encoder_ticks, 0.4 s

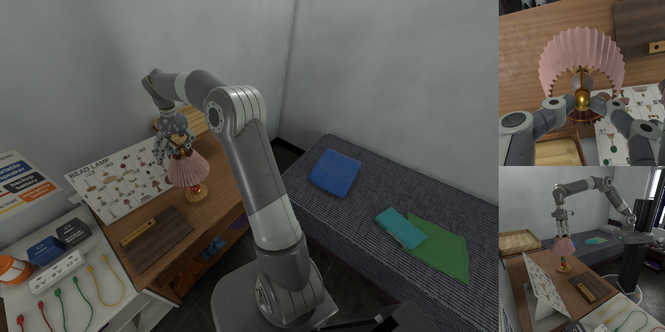R joints 2 38 23 69 -41 90 -104, 697 128 1107, 0 0 -100, -13 99 0, 15, tips 0 -19 175, 30 103 173, 0 19 177, -30 103 173. Torso joints 780. Base. Camera 12 122 1649, 62 -29 -73, -43 -90 0
2076,2482,2311,2838,1585,3068,864,15,0,-19,175,30,103,173,0,19,177,-30,103,173,780,0,0,2048

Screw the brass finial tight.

2032,2471,2232,2840,1641,3057,1368,0,0,4,164,30,95,176,0,-16,159,-30,95,176,780,0,0,2048
